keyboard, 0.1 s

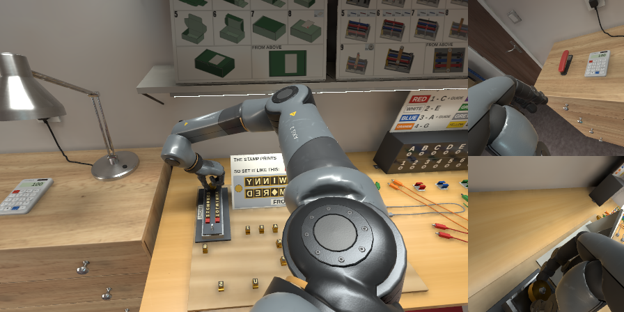R -78 556 551, 0 100 0, 91 0 42, 10, tips 16 28 123, 25 66 125, 6 44 72, -13 41 64. L -535 191 79, 0 100 0, 78 0 -63, 96, tips 17 13 122, 29 -106 123, 6 -107 125, -18 -107 121. Base. Head -51 38. Camera 1493, 0 61 79, 100 0 0

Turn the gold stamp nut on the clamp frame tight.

R> s1 e8 x10 middle 0 0 -2 ring 0 0 -2
